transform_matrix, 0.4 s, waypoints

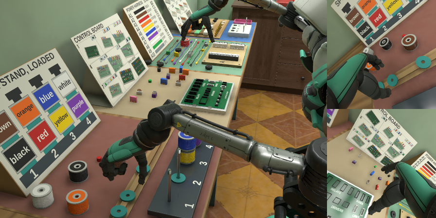R 552 -302 1027, -1 0 -100, 100 -1 -1, 96, tips 15 -12 123, 23 106 124, 6 106 125, -10 40 67, -21 39 60. L 570 416 879, 0 1 -100, -100 0 0, 61, tips 14 -8 124, 23 -85 126, 6 -85 126, -10 -40 66, -22 -39 60. Base. Camera 279 1048 1436, 26 -84 -47, -96 -30 0
right matrix: 0.007 1.000 -0.005 0.552 1.000 -0.007 0.002 -0.302 0.002 -0.005 -1.000 1.027; gripper: 0.096; thumb: 0.015 -0.012 0.123; index: 0.023 0.106 0.124; middle: 0.006 0.106 0.125; ring: -0.010 0.040 0.067; little: -0.021 0.039 0.060
left matrix: 0.005 -1.000 0.001 0.570 -1.000 -0.005 0.006 0.416 -0.006 -0.001 -1.000 0.879; gripper: 0.061; thumb: 0.014 -0.008 0.124; index: 0.023 -0.085 0.126; middle: 0.006 -0.085 0.126; ring: -0.010 -0.040 0.066; little: -0.022 -0.039 0.060
base: 0.000 0.000 0.000

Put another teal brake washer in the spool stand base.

right matrix: 0.007 1.000 -0.005 0.553 1.000 -0.007 0.002 -0.302 0.002 -0.005 -1.000 1.027; ring: -0.010 0.040 0.066
left matrix: 0.005 -1.000 0.002 0.571 -1.000 -0.005 0.006 0.416 -0.006 -0.002 -1.000 0.839; gripper: 0.051; thumb: 0.015 -0.014 0.124; index: 0.023 -0.079 0.126; middle: 0.006 -0.078 0.126; ring: -0.010 -0.040 0.065
